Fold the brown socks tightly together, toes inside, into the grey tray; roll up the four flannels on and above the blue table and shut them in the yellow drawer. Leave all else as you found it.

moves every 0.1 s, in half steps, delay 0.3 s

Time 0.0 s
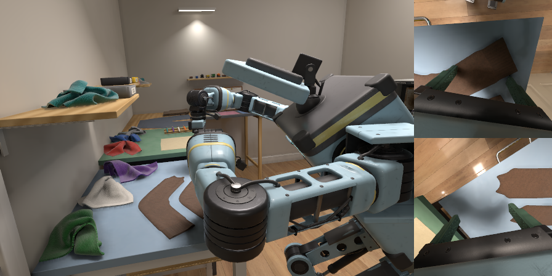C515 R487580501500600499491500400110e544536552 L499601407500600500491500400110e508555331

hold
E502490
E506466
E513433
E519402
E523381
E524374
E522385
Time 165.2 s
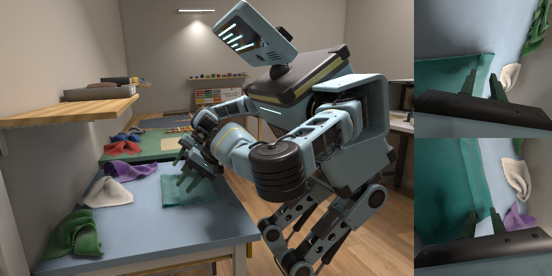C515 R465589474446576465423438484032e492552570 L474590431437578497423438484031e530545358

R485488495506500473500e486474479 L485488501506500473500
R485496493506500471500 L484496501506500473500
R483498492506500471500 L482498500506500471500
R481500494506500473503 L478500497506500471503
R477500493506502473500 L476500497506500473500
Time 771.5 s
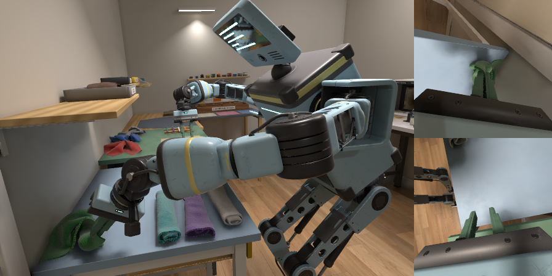C515 R472572519509591459402501480029e518523601 L428589375434574513428442463003e537531347

L495474554489510502500
L496474556489510502500
L498476557492508500500e481474524
L500476557494506501500
L500476557496504501500
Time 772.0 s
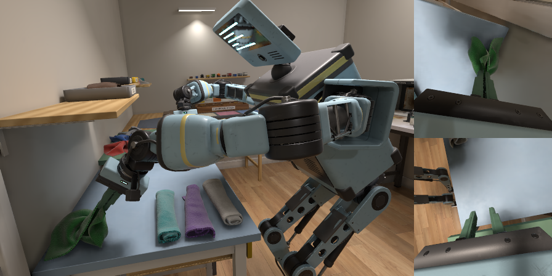C515 R472572519509591459402501480029e518523601 L428580389434574511425437478003e533525351

L502482558
L503480556
L504480558
L504480558
L504480558e484482529
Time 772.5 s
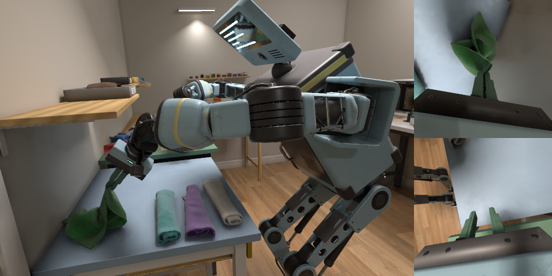C515 R472572519509591459402501480029e518522601 L428574404434575511425436485003e528520357

L504480560e483480531
L504480558e483486531
L506480559e483486533
L508484559502502498500e485486532
L510480559502502498500
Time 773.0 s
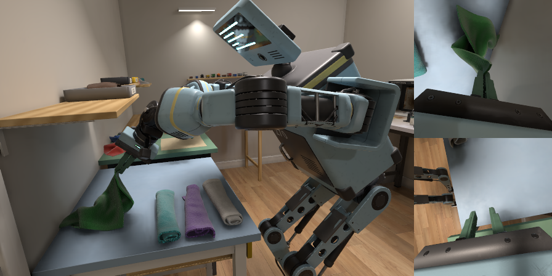C515 R472572519509591459402501480029e518522601 L429568420434575511425436485003e523516365

L512482558502502498500
L512482558502502498500
L514482558
L517480557500502498500
L517478555502502498500
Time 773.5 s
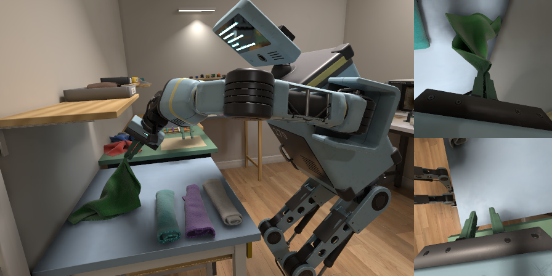C515 R472572519509591459402501480029e518523601 L431563436435575512424437484003e519513373

L517474553503502497500e493480531
L519474553503502495500e495476534
L522470550504502493500
L525468548504502491500
L525464546504502491500
